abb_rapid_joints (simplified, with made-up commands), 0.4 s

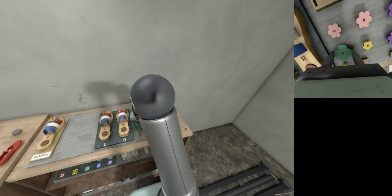R joints -34 20 -27 119 13 43 12, 461 77 33, 0 0 -100, -23 -97 0, 56. Torso joints 463. Base. Camera 17 129 624, 77 -19 -60, -24 -97 0
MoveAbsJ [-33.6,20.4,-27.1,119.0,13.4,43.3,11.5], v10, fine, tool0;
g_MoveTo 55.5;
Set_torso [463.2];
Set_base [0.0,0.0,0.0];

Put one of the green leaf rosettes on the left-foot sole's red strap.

MoveAbsJ [-33.9,19.6,-27.4,118.7,12.8,44.2,12.0], v10, fine, tool0;
g_MoveTo 38.5;
Set_base [0.1,0.0,0.0];
